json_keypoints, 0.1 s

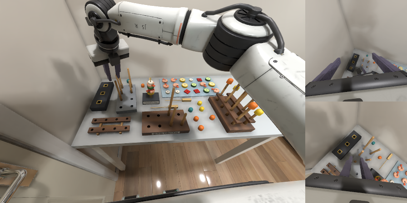R 582 128 185, 35 21 -91, 50 -86 0, 30. L 611 155 483, 52 24 -82, 42 -91 0, 128. Camera 149 -9 459, 67 -8 -74, -11 -99 0
{"right": {"points": [540.1, 103.0, 294.3, 569.5, 149.3, 184.6, 594.6, 106.1, 184.5]}, "left": {"points": [548.8, 126.0, 581.4, 642.4, 88.3, 483.0, 579.7, 222.4, 483.3]}}

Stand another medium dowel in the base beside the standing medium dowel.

{"right": {"points": [538.8, 103.5, 269.9, 569.5, 149.4, 160.5, 594.3, 106.0, 160.6]}, "left": {"points": [549.1, 126.0, 581.2, 642.7, 88.3, 482.8, 580.0, 222.4, 483.1]}}
